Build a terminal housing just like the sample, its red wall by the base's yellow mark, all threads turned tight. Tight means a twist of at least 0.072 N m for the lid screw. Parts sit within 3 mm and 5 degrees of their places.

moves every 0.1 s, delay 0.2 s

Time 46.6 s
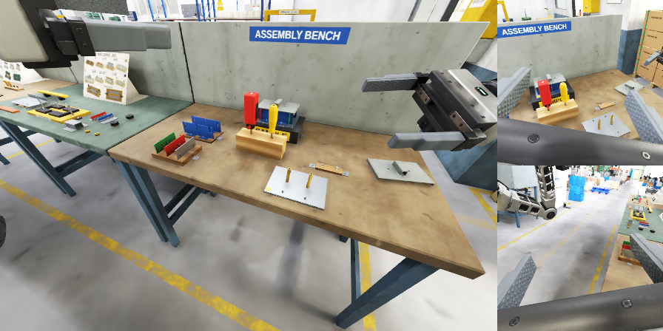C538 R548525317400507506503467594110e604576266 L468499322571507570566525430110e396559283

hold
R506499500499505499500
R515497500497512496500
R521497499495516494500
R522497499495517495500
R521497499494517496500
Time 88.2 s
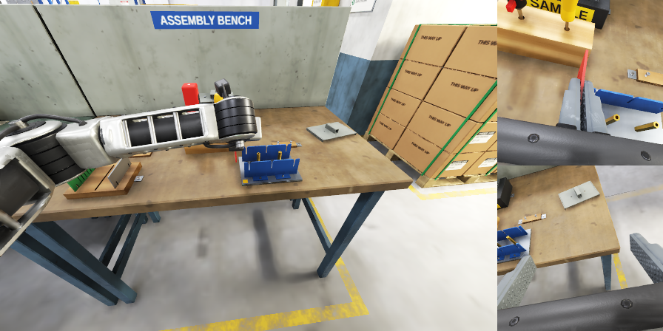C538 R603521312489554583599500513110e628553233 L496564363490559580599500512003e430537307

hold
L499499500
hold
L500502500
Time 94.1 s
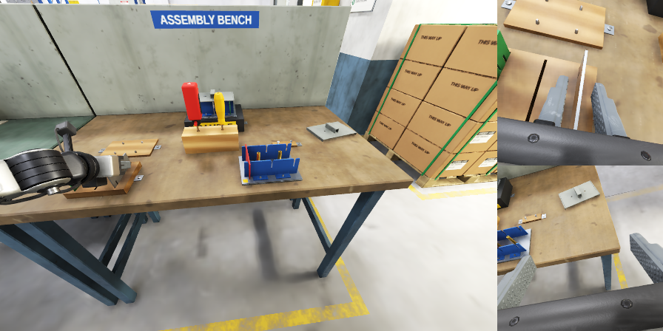C538 R603520312489554583599500513110e628552233 L408581352490559580599500512029e373536250

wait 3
L499500500500500500471
hold
L500500500
hold
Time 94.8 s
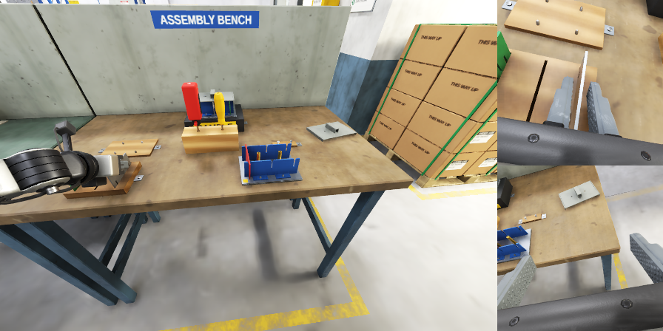C538 R603520312489554583599500513110e628552233 L408581352490559580599500512002e372535250

L500497500
L500492500
L500486500
L500483500
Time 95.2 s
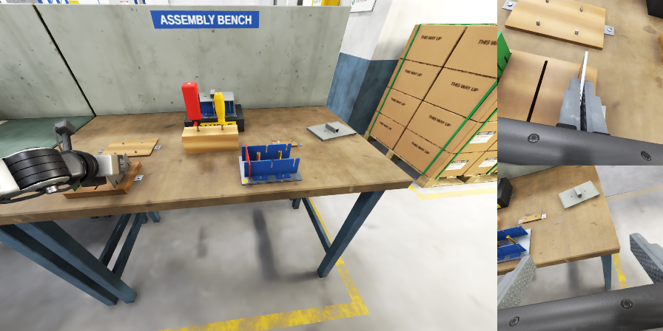C538 R603520312489554583599500513110e628552233 L408578352490559580599500512003e372535250

L508478501
L522472503
L536475504
L545483506e512500537
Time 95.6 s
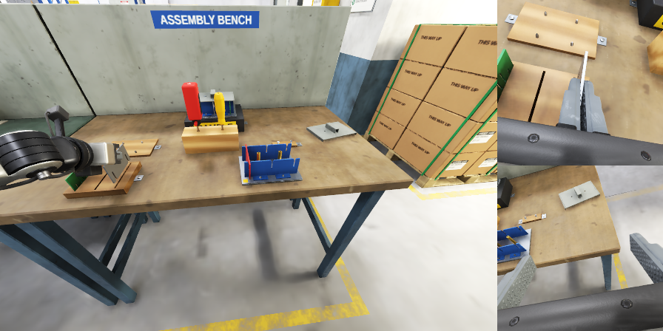C538 R603520312489554583599500513110e628552233 L412570353490559580599500512003e373534252

L551489506e517500543
L552491506e520499544
L552492506e527500546
L552493507e531500545
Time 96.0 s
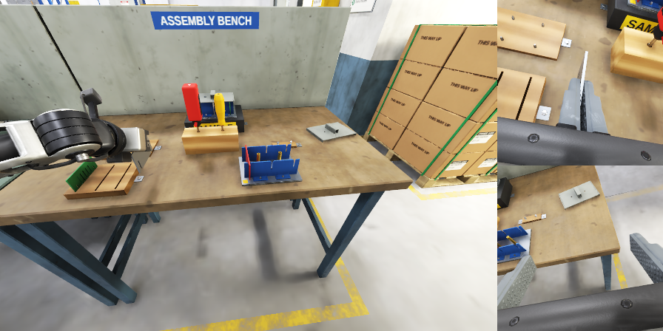C538 R603521312489554583599500513110e628553233 L434564356490559580599500512003e380535270

L552494507e535500543
L552494506e537500539
L552494506e540499536
L552495506e544496533
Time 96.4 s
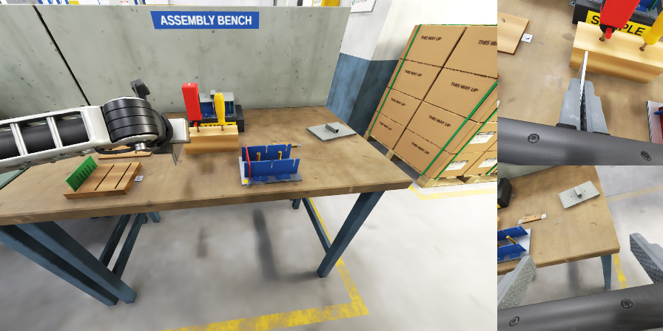C538 R603521312489554583599500513110e628553233 L457561359490559580599500512003e395535289

L553496506
L553495506
L552497506
L552499506
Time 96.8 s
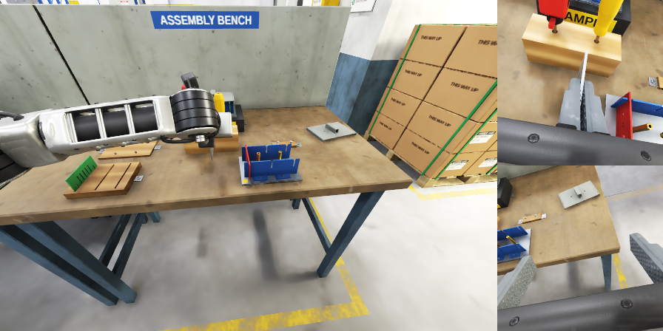C538 R603521312489554583599500513110e628553233 L480559362490559580599501512003e415534303

L552503506
L552506505
L547508505
L539509504
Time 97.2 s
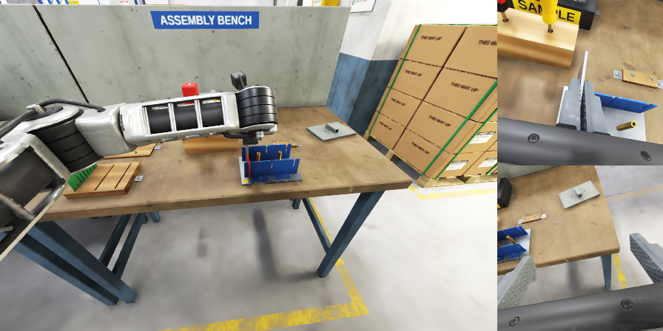C538 R603521312489554583599500513110e628553233 L506561365490559580599500512003e438534309

L526507503
L511502501
hold
hold
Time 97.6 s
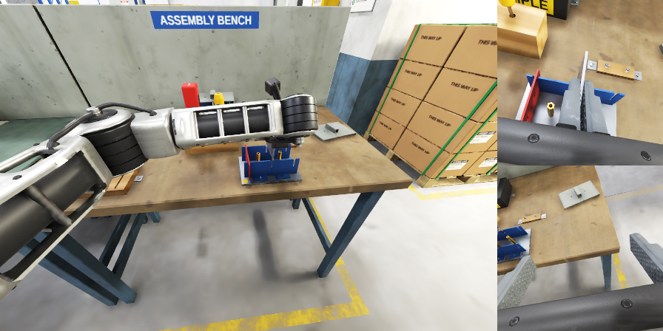C538 R603521312489554583599500513110e628553233 L515563366490559580599500512003e450535309

hold
L500505500e498497500
L499512500e497497500
L499518501e498498500
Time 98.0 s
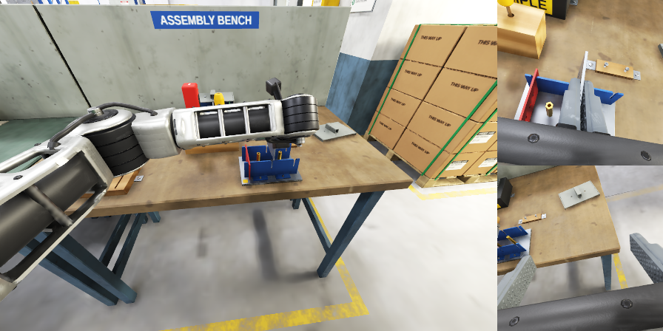C538 R603521312489554583599500513110e628553233 L515564366490559580599500512003e450535309

L500522500e501503500
L500520500
L500517500
L500515500
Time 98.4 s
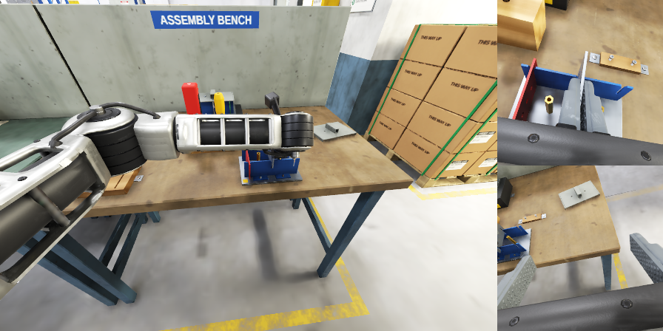C538 R603520312489554583599500513110e628552233 L515573366490559580599500512003e449536309

L500515499
L500513499
L500509500
L500504500
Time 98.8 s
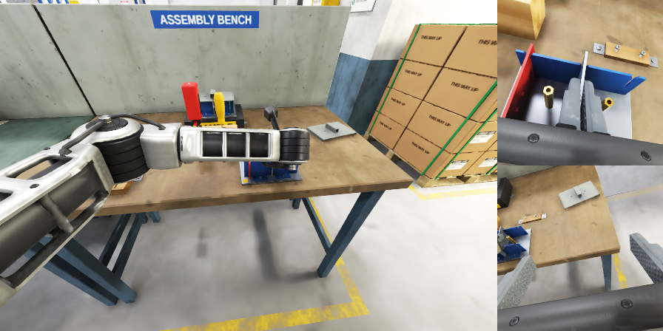C538 R603520312489554583599500513110e628552233 L515579366490559580599500512003e450539309

hold
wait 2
L500501500500500500526
hold
hold
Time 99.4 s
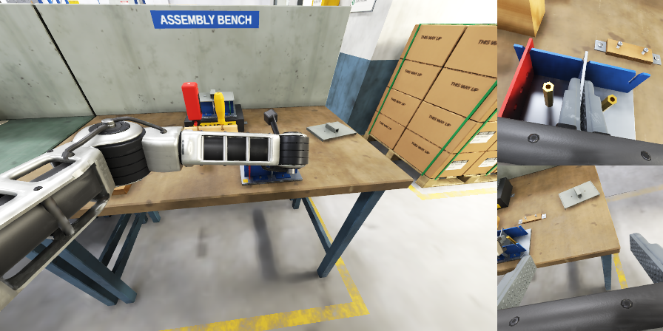C538 R603520312489554583599500513110e628552233 L515580366490559580599500512003e450540309

hold
L500499500
L500493500
L500486500
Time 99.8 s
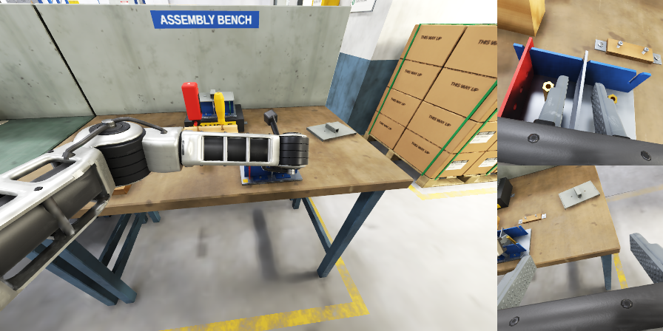C538 R603520312489554583599500513110e628552233 L515580366490559580599500512029e450540309

L500480500
L497476500
L484472498
L469472496
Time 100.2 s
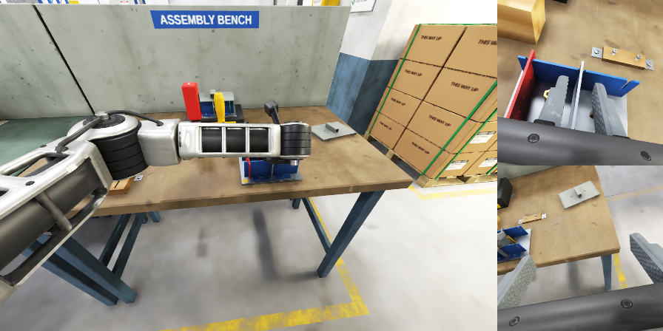C538 R603520312489554583599500513110e628552233 L514570366490559580599500512029e449536309

L457481494
L451491493
L448498493
L447500493
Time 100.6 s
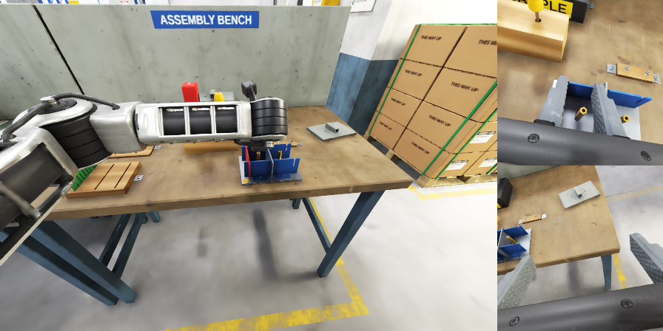C538 R603520312489554583599500513110e628552233 L494563363490559580599500512029e431531308

L448500493e451499482
L448500493e453497478
L448501493e452499473
L448502493e454501469
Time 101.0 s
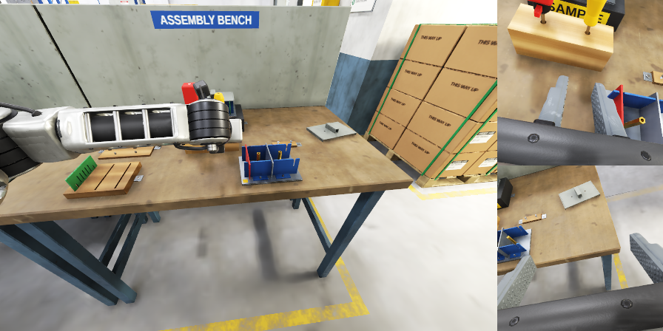C538 R603521312489554583599500513110e628553233 L474563360490559580599500512029e409532299

L448502493e456502465
L448501493e459501461
L448502492e463501458
L447503492e467501455
